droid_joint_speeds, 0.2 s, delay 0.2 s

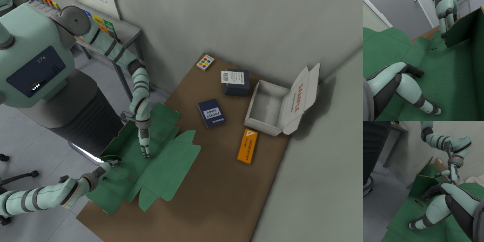R joints 44 47 -29 100 112 -87 -21, 487 -148 800, 0 8 -100, 7 99 8, 59, tips 12 3 105, 17 74 106, 3 76 105. L joints 49 24 -31 96 68 -85 33, 540 17 794, -6 -13 -99, -73 68 -4, 81, tips 13 8 103, 18 -86 105, 2 -89 106. Torso joints 178. Base. Camera 806 -107 1574, -22 37 -90, 85 53 1

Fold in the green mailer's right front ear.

[0.00, 0.00, -0.02, 0.02, -0.02, 0.01, 0.03, 0.26, 0.000, 0.000, 0.000, 0.000, 0.000, 0.000, 0.000, 0.000, 0.000, 0.00, 0.00, 0.00, -0.01, 0.00, 0.00, 0.00, 0.01, 0.005, 0.002, -0.003, 0.000, 0.000, 0.000, 0.006, 0.000, -0.002, 0.000, 0.000, 0.000, 0.00]
